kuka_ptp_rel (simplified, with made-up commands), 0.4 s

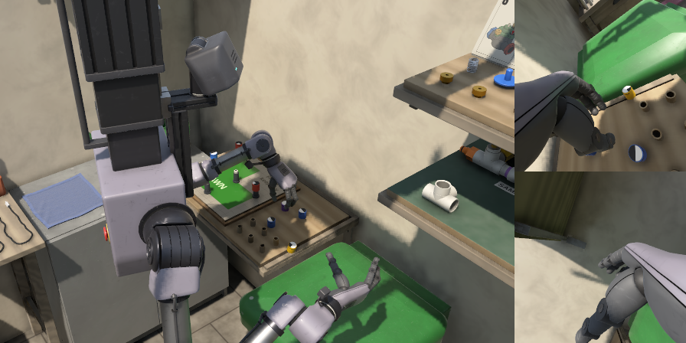R joints -12 26 134 56 -27 82, 479 -197 371, 36 91 21, 93 -32 -19, 96, tips 15 -12 123, 26 105 124, 5 106 125, -16 106 122, -40 102 103. L joints 15 31 100 59 -89 -46, 496 357 148, -1 4 -100, -54 84 4, 39, tips 15 -19 124, 23 -74 126, 5 -74 125, -11 -40 66, -27 -38 59. Torso joints 589. Base. Camera -83 -1152 1385, 26 78 -57, 95 -31 0

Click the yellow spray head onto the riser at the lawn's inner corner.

R: PTP_REL {A1 -0.01, A2 -0.16, A3 0.02, A4 -0.02, A5 -0.09, A6 -0.08}
L: PTP_REL {A1 4.50, A2 -21.62, A3 -1.65, A4 -26.58, A5 -13.45, A6 -10.30}
L: GRIP(39.9)
